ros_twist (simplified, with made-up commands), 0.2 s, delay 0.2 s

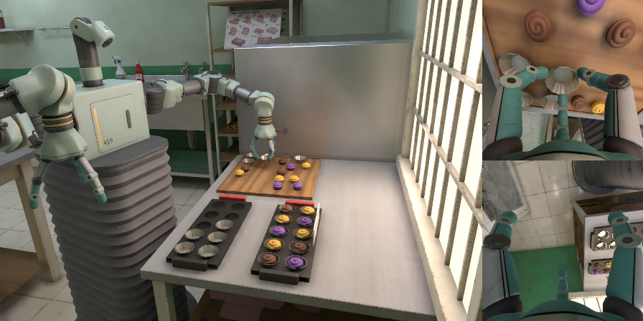R 331 -320 279, 0 0 -100, 37 93 0, 142, tips 0 -82 147, 71 41 147, -71 41 147. L 321 585 60, 0 0 -100, 84 -54 0, 52, tips 0 34 146, 29 -17 146, -30 -17 146. Base. Camera 1075 -744 623, -52 78 -35, 84 54 -5

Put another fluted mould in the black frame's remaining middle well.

right_twist: {linear: {x: 0.000, y: 0.000, z: 0.000}, angular: {x: 0.00, y: 0.00, z: 0.00}}
right_gripper: {position: 0.142}
right_thumb: {thumb_x: 0.000, thumb_y: 0.000, thumb_z: 0.000}
right_index: {index_x: 0.000, index_y: 0.000, index_z: 0.000}
right_middle: {middle_x: 0.000, middle_y: 0.000, middle_z: 0.000}
left_twist: {linear: {x: 0.028, y: -0.224, z: 0.018}, angular: {x: 0.00, y: 0.00, z: 0.00}}
left_gripper: {position: 0.038}
left_thumb: {thumb_x: 0.000, thumb_y: 0.000, thumb_z: 0.000}
left_index: {index_x: 0.000, index_y: 0.000, index_z: 0.000}
left_middle: {middle_x: 0.000, middle_y: 0.000, middle_z: 0.000}
cmd_vel: {linear: {x: 0.000, y: 0.000}, angular: {z: 0.00}}
